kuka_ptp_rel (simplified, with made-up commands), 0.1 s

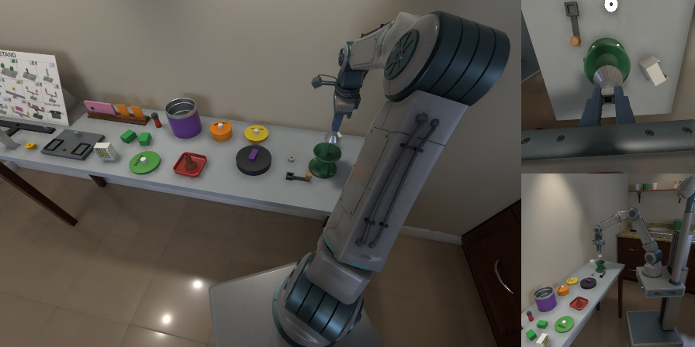R joints 49 28 27 94 -16 60 -83, 519 -266 1020, 2 -3 -100, 91 -42 3, 16. Torso joints 508. Base. Head -15 51. Camera -2 130 1514, 61 -16 -78, -26 -97 0

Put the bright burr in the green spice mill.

PTP_REL {A1 -0.11, A2 0.11, A3 -0.08, A4 0.26, A5 -0.24, A6 -0.43, A7 0.10}
GRIP(0.0)
